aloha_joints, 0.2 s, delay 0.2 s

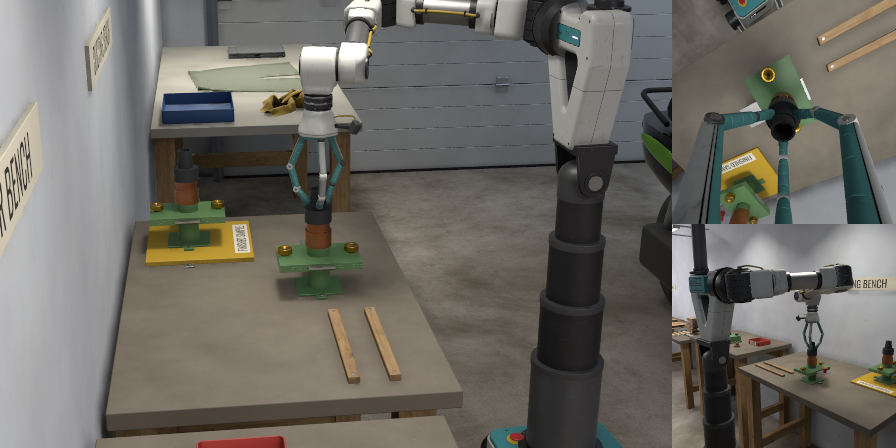R joints 95 31 -105 105 90 -76 43, 562 -75 1016, 1 1 -100, 87 50 1, 28, tips 0 -22 198, 17 10 197, -18 9 198. Torso joints 477. Camera 921 1996 1707, -18 -93 -33, -98 19 0
[1.658, 0.548, -1.836, 1.837, 1.573, -1.332, 0.756, 0.16, 0.000, -0.022, 0.198, 0.017, 0.010, 0.197, -0.018, 0.009, 0.198, 0.477]

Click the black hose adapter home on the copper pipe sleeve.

[1.653, 0.542, -1.833, 1.823, 1.572, -1.332, 0.749, 0.08, 0.000, -0.001, 0.192, -0.009, -0.005, 0.188, 0.009, -0.005, 0.188, 0.476]
